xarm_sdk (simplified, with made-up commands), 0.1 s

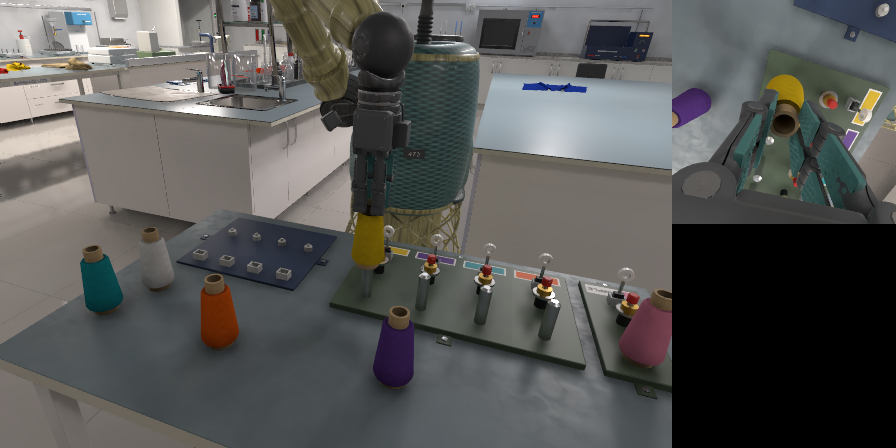R 728 -88 202, 0 0 -100, -98 21 0, 24. Camera 1363 -63 455, -90 -12 -43, -14 99 3
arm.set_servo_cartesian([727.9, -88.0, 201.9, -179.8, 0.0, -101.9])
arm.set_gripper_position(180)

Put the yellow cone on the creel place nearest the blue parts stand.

arm.set_servo_cartesian([727.6, -87.4, 186.3, -179.8, 0.0, -101.9])
arm.set_gripper_position(120)
